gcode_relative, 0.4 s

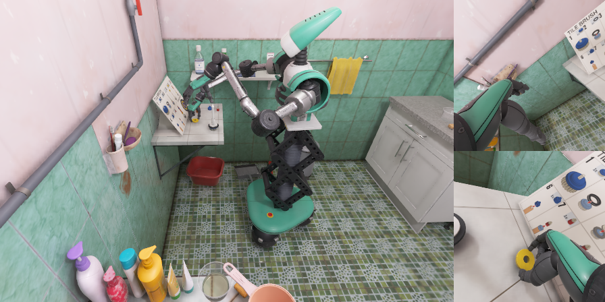R 624 -265 844, 0 0 -100, 77 64 0, 29, tips 15 16 124, 15 76 125, 6 44 69, -10 41 61, -21 40 56. L 538 203 1195, 0 0 -100, -100 0 0, 96, tips 15 12 123, 21 -106 124, 4 -106 125, -13 -107 122, -28 -104 102. Base. Camera 435 1240 1660, -2 -81 -59, -100 2 1

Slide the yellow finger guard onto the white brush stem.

T1 G91 G1 X0.4 Y-0.3 Z8.5 A0.0 B0.0 C0.0 S13.8
